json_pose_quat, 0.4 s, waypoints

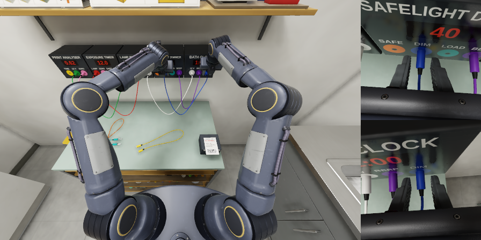R 716 -156 377, 58 0 -82, 0 -100 0, 30. L 711 92 377, 68 0 -73, 0 -100 0, 30. Base. Head 0 50. Camera 51 0 740, 64 0 -77, 0 -100 0
{"right": {"position": [0.716, -0.156, 0.377], "rotation": [0.002, -0.953, -0.001, -0.303], "gripper": 0.030}, "left": {"position": [0.711, 0.092, 0.377], "rotation": [0.000, -0.931, -0.002, -0.366], "gripper": 0.030}, "base": [0.000, 0.000, 0.000], "head": [0.000, 0.871]}

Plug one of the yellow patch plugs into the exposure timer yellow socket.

{"right": {"position": [0.629, -0.156, 0.389], "rotation": [0.007, -0.953, -0.016, -0.303]}, "left": {"position": [0.620, 0.109, 0.390], "rotation": [0.012, -0.931, -0.033, -0.362]}}
